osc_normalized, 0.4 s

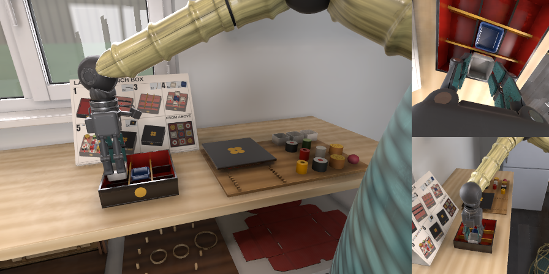R 609 419 74, 0 0 -100, -99 -14 0, 49. Base. Camera 29 233 356, 93 -10 -36, -11 -99 -3

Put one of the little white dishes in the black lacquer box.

[0.000, -0.002, -0.157, 0.000, 0.000, 0.000, 0.20, 0.000, 0.000, 0.000]
